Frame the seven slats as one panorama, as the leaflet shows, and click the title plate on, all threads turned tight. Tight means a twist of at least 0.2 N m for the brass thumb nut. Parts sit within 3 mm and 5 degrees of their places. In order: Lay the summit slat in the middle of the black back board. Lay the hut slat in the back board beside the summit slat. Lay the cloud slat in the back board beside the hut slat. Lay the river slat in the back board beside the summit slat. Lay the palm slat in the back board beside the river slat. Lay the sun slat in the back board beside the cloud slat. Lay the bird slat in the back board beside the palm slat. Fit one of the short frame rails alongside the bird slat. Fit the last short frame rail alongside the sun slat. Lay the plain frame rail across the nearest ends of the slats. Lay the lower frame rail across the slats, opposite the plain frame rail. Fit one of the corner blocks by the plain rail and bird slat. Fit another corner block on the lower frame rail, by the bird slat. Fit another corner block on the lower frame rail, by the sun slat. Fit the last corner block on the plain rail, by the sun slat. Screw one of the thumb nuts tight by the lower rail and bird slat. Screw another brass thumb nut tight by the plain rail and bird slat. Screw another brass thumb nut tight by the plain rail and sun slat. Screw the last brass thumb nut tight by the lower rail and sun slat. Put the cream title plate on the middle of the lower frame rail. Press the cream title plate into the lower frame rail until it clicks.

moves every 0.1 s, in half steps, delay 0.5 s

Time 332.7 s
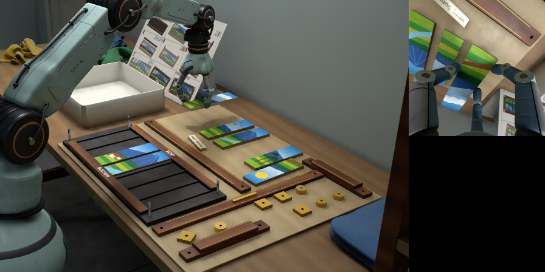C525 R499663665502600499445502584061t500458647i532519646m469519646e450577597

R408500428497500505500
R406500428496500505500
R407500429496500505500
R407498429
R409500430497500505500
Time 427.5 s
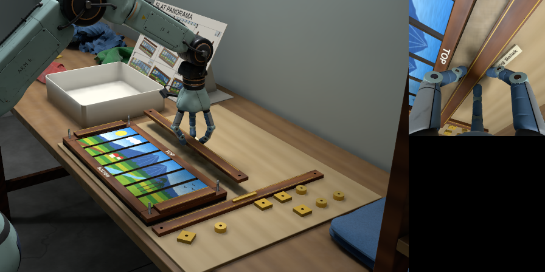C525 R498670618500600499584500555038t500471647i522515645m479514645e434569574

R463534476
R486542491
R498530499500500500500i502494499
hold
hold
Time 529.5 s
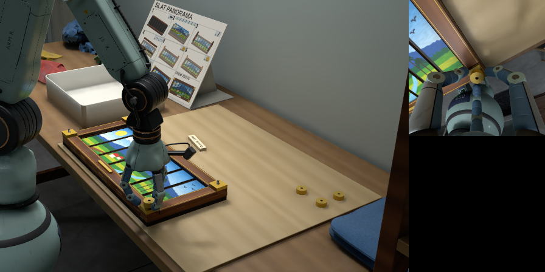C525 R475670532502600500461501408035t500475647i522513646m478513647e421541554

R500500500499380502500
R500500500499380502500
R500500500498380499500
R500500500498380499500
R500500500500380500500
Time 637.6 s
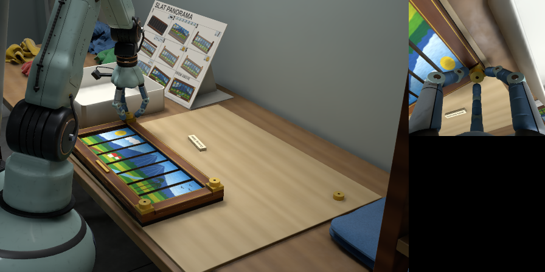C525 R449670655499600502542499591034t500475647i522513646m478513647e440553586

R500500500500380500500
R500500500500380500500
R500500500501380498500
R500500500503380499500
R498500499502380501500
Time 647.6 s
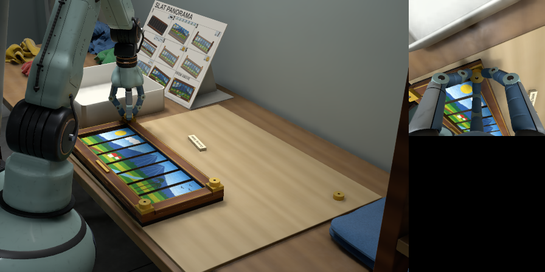C525 R449670655499600501590501457020t500482646i516509646m484508646e441553586

R500500500500462500500t500497500i503502500m498501500
R500500500501408498500t500495500i504503500m496502500
R500500500503384499500t500494500i505503500m495504500
R500500500502380501500i504502500m496504499
R500500500500380500500t500498500m498502500
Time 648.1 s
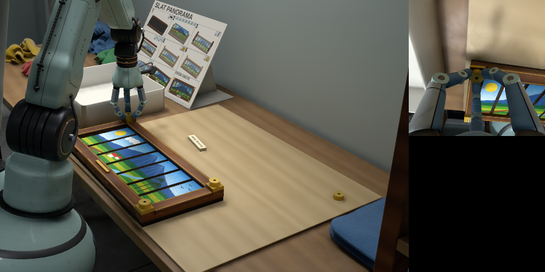C525 R449670655499600501515501401021t500482646i516509646m483509647e441553586

R500500500500380500500m500501500
R500500500502380501500
R500500500502380501500
R500500500501380498500
R500500500501380498500
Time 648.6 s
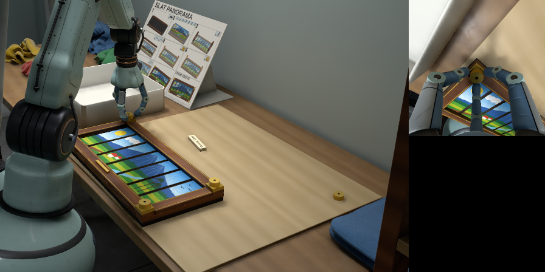C525 R449670655499600501578501438034t500475647i521513646m478512647e441553586

R500500500500380500500
R500500500500380500500
R500500500502380501500
R500500500502380501500
R500500500500382500500
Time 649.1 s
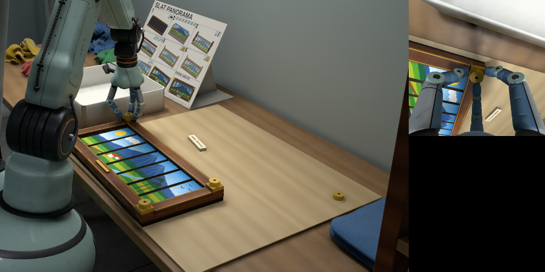C525 R449670655500600501590500544035t500474647i522513646m478513647e440553586

R500500500501380498500
R500500500501380498500
R500500500500380500500
R500500500500382500500
R500500500502382501500
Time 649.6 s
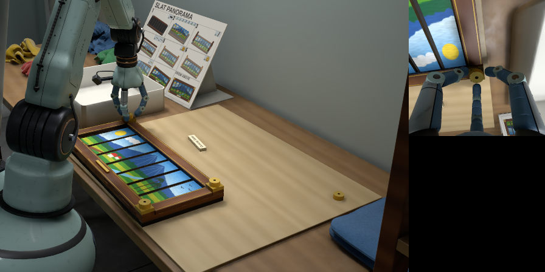C525 R449670655499600502500498600035t500474647i522513646m478513647e441553586

R500500500502380501500
R500500500503380499500
R500500500501380498500
R500500500501380498500t500505500i497498500m505497500
R500500500500380500500
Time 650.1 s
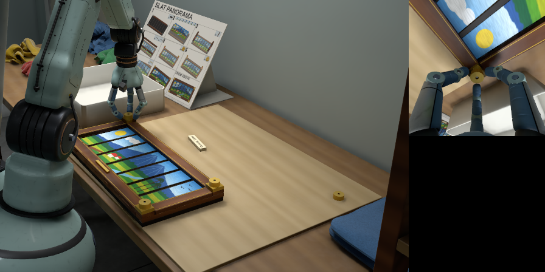C525 R449670655499600501410499543035t500474647i522513646m478513647e441553586

R500500500500388500500t500505500i497498500
R500500500502430501500t500505500i496498500m505497500
R500500500502474501500t500505500i496498500m505497500
R501500498500496500500t500502500i496498500m501500499
Ri500499500m503499499
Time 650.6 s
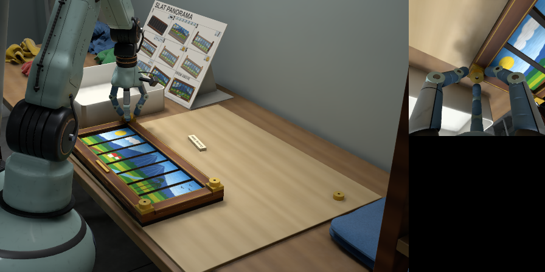C525 R449670655500600501422500437034t500475646i522513646m478512647e440553586

R500500500500508500500t500507497i493495497m511495495
R500500500500548500500t500513494i486492492m518490491
R500500500500592500500m517491491
R502500501498612499500t500513494i485493492m516490491
R503500499497614501500t500514493i483492491m517489490
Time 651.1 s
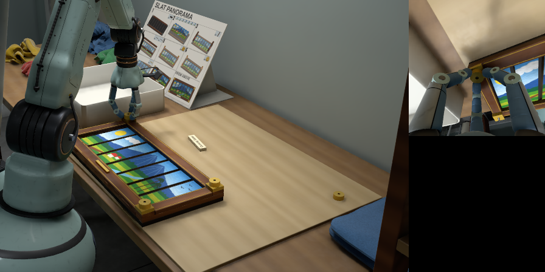C525 R449670655499600501465501406023t500481647i517510647m483509648e441553586

R501500498499616502500t500515492i482491489m519487488
R501500498500614500500t500516492i481490489m520486487
R500500500498616499500
R500500500497616501500
R500500500499614502500
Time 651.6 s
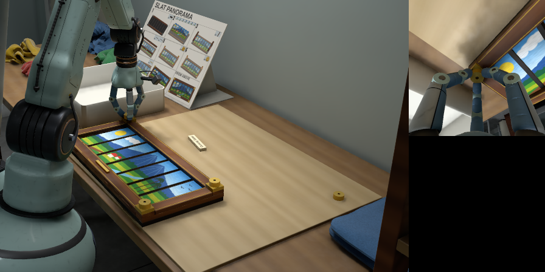C525 R449670655499600501421500439021t500482646i517509646m484510647e440553586

R500500500500614500500
R500500500498616499500
R500500500497614501500
R500500500499600502500
R500500500500582500500t500513494i483493491m516488490
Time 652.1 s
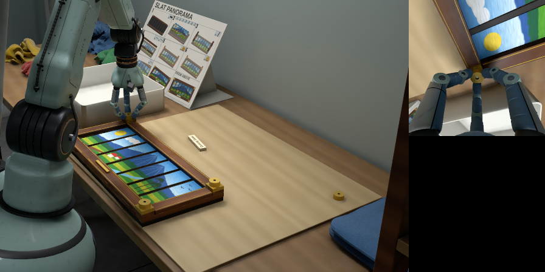C525 R449670655499600501409499541020t500483646i516509646m484509647e441553586

R500500500500566500500t500511495i486495493m513489492
R500500500500552500500i485495493
R500500500500530500500i484495493m514488492
Rt500514494i481494491m515486491
R500500500500502500500t500515493i479493489m517485489
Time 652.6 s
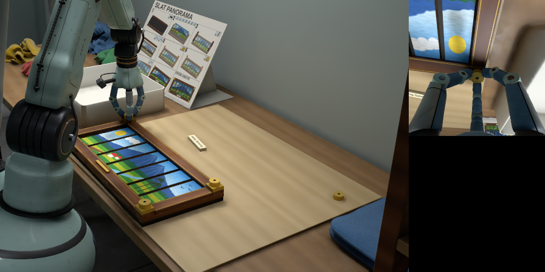C525 R449670655499600501488499599020t500482646i517509646m485510646e441553586

Rt500516492m518484488
hold
Rt500512495i484494492m514488492
Rt500504499i494498498m505496498
Rt500499500i501500500m499501500
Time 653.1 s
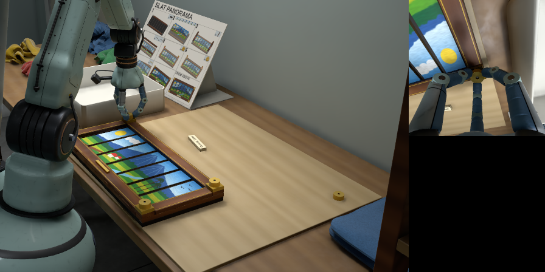C525 R449670655500600502526499596021t500482646i517509646m485510646e441553586

Rt500497500i503502500m497502500
Rt500495500i504503500m496502500
hold
Rt500497500i501501500m497501500
Ri500501500m498501500
Rm498500500
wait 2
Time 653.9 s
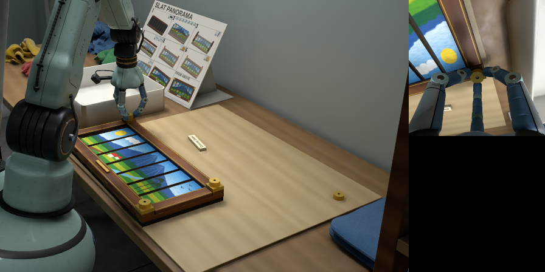C525 R449670655500600502527499596027t500479647i520510646m483512647e441553586

hold
Rt500505500i496498500m505497500
hold
Rt500505500i496498500
Rt500505500i496498500m505497499
Rt500504498i496498498m505497497
Rt500510495i488493494m514492493
Rt500516491i480489488m521487487
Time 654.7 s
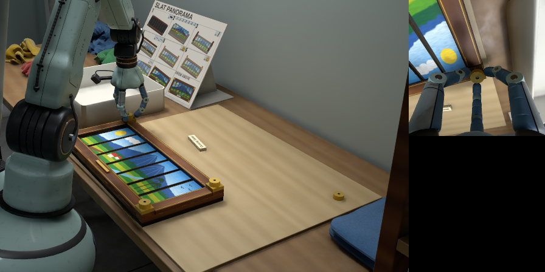C525 R449670655500600502527499596029t500478647i520511646m481511647e441553586

Rt500512495i485492492m515491492
Rt500511495
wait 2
R499500502499518502500
R500500500499536502500
R500500500500544500500t500512494i484492492m515490491
R499500502500546500500t500514493i481492490m516488490
R499498502500544500500t500516492i479491488m518486488
